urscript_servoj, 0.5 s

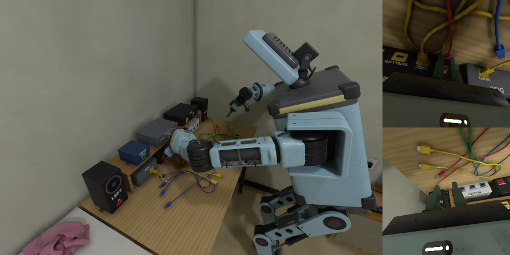R joints 63 81 -47 123 58 -64 45, 477 -404 140, 50 0 -87, 0 100 0, 28. L joints 101 20 -97 67 58 -58 59, 680 139 33, 44 1 -90, -1 100 0, 12. Torso joints 420. Base. Camera 166 805 706, 41 -78 -48, -89 -46 -1
servoj([1.0941, 1.4152, -0.8251, 2.1531, 1.0117, -1.1140, 0.7925]) # right
rq_move(191) # right
servoj([1.7569, 0.3506, -1.6897, 1.1632, 1.0201, -1.0175, 1.0226]) # left
rq_move(228) # left
set_torso([0.420])
set_base([0.000, 0.000, 0.0000])

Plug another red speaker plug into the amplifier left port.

servoj([1.0956, 1.4103, -0.8251, 2.1479, 1.0125, -1.1165, 0.7889]) # right
servoj([1.7522, 0.3295, -1.6830, 1.1126, 1.0364, -1.0029, 0.9862]) # left
rq_move(255) # left
set_base([0.000, 0.000, -0.0001])
